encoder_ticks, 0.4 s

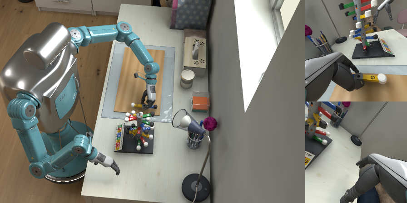R joints 29 27 -8 128 23 -103 22, 492 -263 118, 0 0 -100, 100 0 0, 96, tips 15 -12 123, 21 106 124, 4 106 125. L joints 75 54 -83 89 110 -44 -16, 517 189 50, -28 -31 -91, -74 68 0, 13, tips 15 -26 124, 15 -64 125, 7 -43 69. Torso joints 237. Base. Camera 877 -816 1630, -17 54 -82, 94 34 3
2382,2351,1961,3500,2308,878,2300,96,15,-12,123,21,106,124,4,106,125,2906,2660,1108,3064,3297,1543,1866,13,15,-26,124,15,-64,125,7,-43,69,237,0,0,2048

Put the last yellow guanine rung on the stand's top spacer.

2384,2351,1961,3501,2309,875,2300,96,15,-12,123,21,106,124,4,106,125,3053,2706,1069,3202,3199,1547,2160,0,17,-45,118,18,-45,118,7,-43,65,236,0,0,2048
